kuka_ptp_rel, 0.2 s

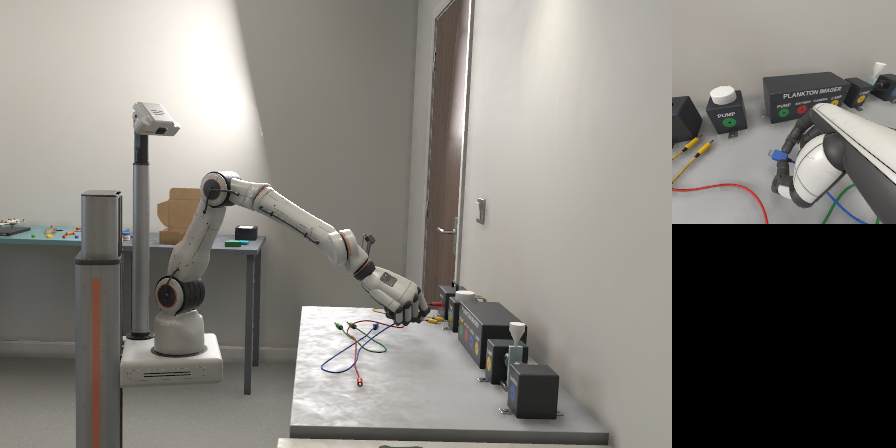R joints 41 18 96 35 35 -23, 671 -344 45, 38 36 -85, 68 -73 -1, 4, tips 24 48 154, 25 83 157, 9 64 89, -15 62 80, -31 59 72. Torso joints 299. Base. Camera 14 -2087 507, 24 96 -11, 97 -24 3

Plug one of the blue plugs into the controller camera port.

PTP_REL {A1 -0.69, A2 -0.07, A3 -0.31, A4 -9.70, A5 -5.52, A6 17.60}
GRIP(0.0)
SET_thumb({thumb_x 1.0, thumb_y 1.7, thumb_z -1.7})
SET_index({index_x 1.0, index_y -2.0, index_z -1.0})
